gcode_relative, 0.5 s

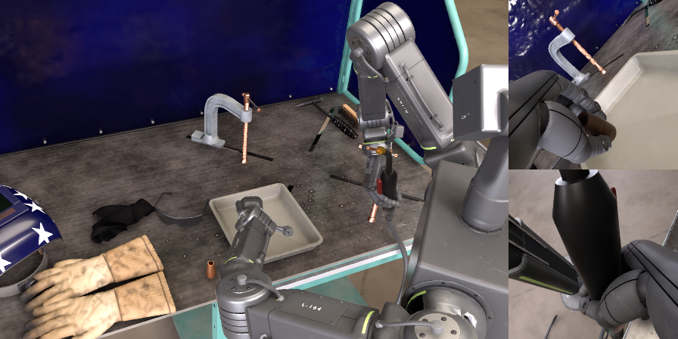R 180 -307 1120, -79 4 -62, 44 74 -51, 0, tips 13 33 103, 19 44 104, 6 47 104, -8 37 46, -18 35 43. L 503 -245 984, 16 -32 -93, -41 84 -36, 12, tips 12 -25 104, 20 -51 106, 5 -49 104, -8 -36 47, -18 -35 43. Camera 180 677 1913, 26 -74 -62, -93 -37 5

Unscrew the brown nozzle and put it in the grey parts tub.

T2 G91 G1 X-0.5 Y0.9 Z-21.8 A0.1 B0.1 C0.5 S0.0
